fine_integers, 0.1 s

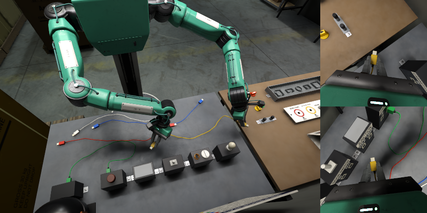R 633 62 96, 35 -40 -85, -76 -65 0, 17. L 639 570 93, 35 36 -86, 70 -71 -1, 17. Base. Camera 921 24 831, -56 14 -82, 25 97 -1
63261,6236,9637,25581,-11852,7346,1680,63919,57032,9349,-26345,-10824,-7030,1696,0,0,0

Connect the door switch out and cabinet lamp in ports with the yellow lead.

63820,7234,9627,26795,-9797,7690,0,64468,53759,9305,-27424,-8846,-7314,0,9,-2,2
